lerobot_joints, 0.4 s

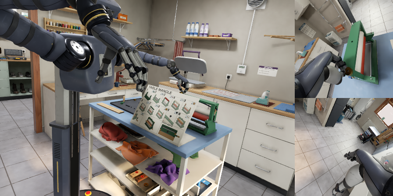R joints 41 119 -26 120 108 -58 17, 394 -441 416, 0 0 -100, 100 0 0, 96, tips 15 -12 123, 21 106 124, 4 106 125, -13 107 122, -28 104 102. L joints 63 95 -70 103 79 -46 17, 484 528 228, 2 1 -100, -100 -7 -2, 0, tips 12 -50 118, 22 -59 124, 7 -57 123, -10 -43 56, -22 -42 51. Torso joints 812. Base. Camera 579 -872 499, -24 94 -24, 96 27 10
{"right_j1.pos": 40.7, "right_j2.pos": 119.0, "right_j3.pos": -26.2, "right_j4.pos": 119.6, "right_j5.pos": 107.8, "right_j6.pos": -58.4, "right_j7.pos": 16.7, "right_grip.pos": 100, "right_thumb_x.pos": 14.9, "right_thumb_y.pos": -12.1, "right_thumb_z.pos": 123.1, "right_index_x.pos": 21.1, "right_index_y.pos": 105.7, "right_index_z.pos": 124.2, "right_middle_x.pos": 3.9, "right_middle_y.pos": 106.3, "right_middle_z.pos": 125.3, "right_ring_x.pos": -12.5, "right_ring_y.pos": 106.7, "right_ring_z.pos": 121.6, "right_little_x.pos": -28.2, "right_little_y.pos": 104.4, "right_little_z.pos": 102.2, "left_j1.pos": 63.2, "left_j2.pos": 94.7, "left_j3.pos": -70.3, "left_j4.pos": 102.7, "left_j5.pos": 79.2, "left_j6.pos": -45.7, "left_j7.pos": 17.3, "left_grip.pos": 0, "left_thumb_x.pos": 11.6, "left_thumb_y.pos": -49.6, "left_thumb_z.pos": 118.0, "left_index_x.pos": 21.8, "left_index_y.pos": -58.8, "left_index_z.pos": 124.3, "left_middle_x.pos": 7.0, "left_middle_y.pos": -56.5, "left_middle_z.pos": 123.4, "left_ring_x.pos": -10.0, "left_ring_y.pos": -42.8, "left_ring_z.pos": 55.9, "left_little_x.pos": -21.9, "left_little_y.pos": -41.9, "left_little_z.pos": 50.5, "t1.pos": 811.9, "forward.pos": 0.0, "left.pos": 0.0, "turn_left.pos": 0.0}

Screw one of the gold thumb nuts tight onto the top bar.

{"right_j1.pos": 41.7, "right_j2.pos": 119.4, "right_j3.pos": -27.4, "right_j4.pos": 119.5, "right_j5.pos": 108.2, "right_j6.pos": -58.2, "right_j7.pos": 15.9, "right_grip.pos": 100, "right_thumb_x.pos": 14.9, "right_thumb_y.pos": -12.0, "right_thumb_z.pos": 123.1, "right_index_x.pos": 21.1, "right_index_y.pos": 105.6, "right_index_z.pos": 124.3, "right_middle_x.pos": 3.9, "right_middle_y.pos": 106.3, "right_middle_z.pos": 125.3, "right_ring_x.pos": -12.6, "right_ring_y.pos": 106.7, "right_ring_z.pos": 121.6, "right_little_x.pos": -28.2, "right_little_y.pos": 104.3, "right_little_z.pos": 102.2, "left_j1.pos": 63.3, "left_j2.pos": 95.2, "left_j3.pos": -70.4, "left_j4.pos": 104.2, "left_j5.pos": 79.2, "left_j6.pos": -45.8, "left_j7.pos": 18.0, "left_grip.pos": 25, "left_thumb_x.pos": 14.5, "left_thumb_y.pos": -25.6, "left_thumb_z.pos": 124.1, "left_index_x.pos": 24.0, "left_index_y.pos": -68.2, "left_index_z.pos": 125.5, "left_middle_x.pos": 5.8, "left_middle_y.pos": -68.1, "left_middle_z.pos": 125.7, "left_ring_x.pos": -9.9, "left_ring_y.pos": -40.1, "left_ring_z.pos": 65.2, "left_little_x.pos": -21.1, "left_little_y.pos": -38.9, "left_little_z.pos": 58.7, "t1.pos": 811.9, "forward.pos": -0.1, "left.pos": 0.0, "turn_left.pos": 0.0}
